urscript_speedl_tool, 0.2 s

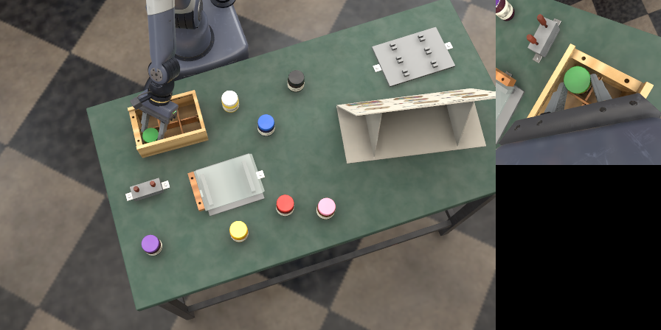R -358 1589 659, -28 83 -49, -87 0 50, 47. Base. Camera 1652, -4 94 33, 100 5 0

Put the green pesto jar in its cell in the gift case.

speedl(in_tool([-0.007, 0.002, 0.006, 0.00, 0.00, 0.00]), a=5)
rq_move(113)
set_base([0.000, 0.000, 0.00])
